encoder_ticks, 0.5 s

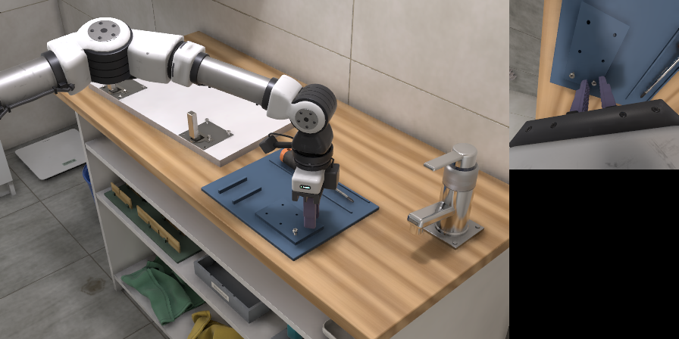R joints -21 97 107 66 76 77 -6, 872 -112 35, 0 0 -100, 59 80 0, 20. Torso joints 610. Camera 481 -944 778, 27 78 -57, 94 -35 -4
1804,3157,3267,2801,2914,2929,1983,20,610

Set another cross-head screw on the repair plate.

1804,3157,3267,2801,2914,2929,1983,2,610
